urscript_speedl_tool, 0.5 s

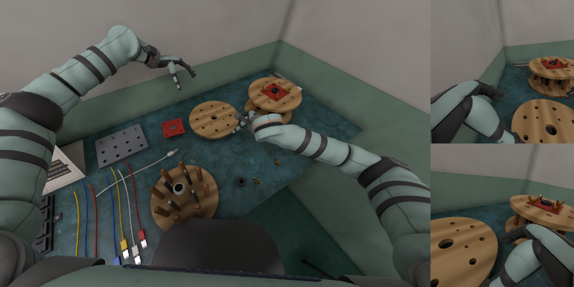R 93 438 389, -50 81 29, 50 0 86, 81, tips 12 -10 103, 20 88 105, 5 90 105. L -113 322 503, 52 81 -27, -46 0 -89, 81, tips 12 7 104, 20 -86 105, 6 -86 106. Base. Head 3 49. Camera 499, -1 83 55, 100 1 0

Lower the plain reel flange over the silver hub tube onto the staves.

speedl(in_tool([0.000, 0.000, 0.000, 0.00, 0.00, 0.00]), a=5) # right
rq_move(0) # right
set_thumb([0.000, 0.000, 0.000]) # right
set_index([0.000, 0.000, 0.000]) # right
set_middle([0.000, 0.000, 0.000]) # right
speedl(in_tool([-0.120, 0.000, 0.167, 0.00, 0.00, 0.00]), a=5) # left
rq_move(0) # left
set_thumb([0.000, 0.000, 0.000]) # left
set_index([0.000, 0.000, 0.000]) # left
set_middle([0.000, 0.000, 0.000]) # left
set_base([0.000, 0.000, 0.000])
set_head([0.00, 0.00])
